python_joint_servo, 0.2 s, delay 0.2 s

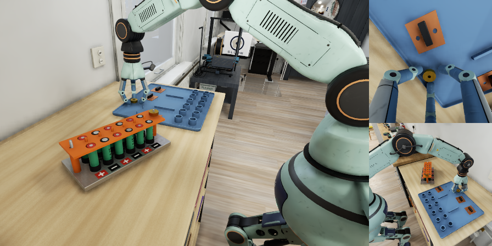R joints 13 47 61 2 62 -139, 602 -144 19, 0 0 -100, -58 82 0, 38, tips 0 -27 147, 23 14 147, -23 14 147. Torso joints 201. Base. Camera 168 508 353, 28 -83 -49, -93 -35 6
arm.servo_j([0.227, 0.813, 1.071, 0.043, 1.085, -2.429])
arm.gripper.move(0.038)
arm.move_thumb(0.000, -0.027, 0.147)
arm.move_index(0.023, 0.014, 0.147)
arm.move_middle(-0.023, 0.014, 0.147)
torso.move(0.201)
base.move(0.000, 0.000, 0.000)

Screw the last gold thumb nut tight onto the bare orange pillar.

arm.servo_j([0.227, 0.813, 1.071, 0.042, 1.085, -2.429])
arm.gripper.move(0.027)
arm.move_thumb(0.000, -0.022, 0.147)
arm.move_index(0.018, 0.011, 0.147)
arm.move_middle(-0.019, 0.011, 0.147)
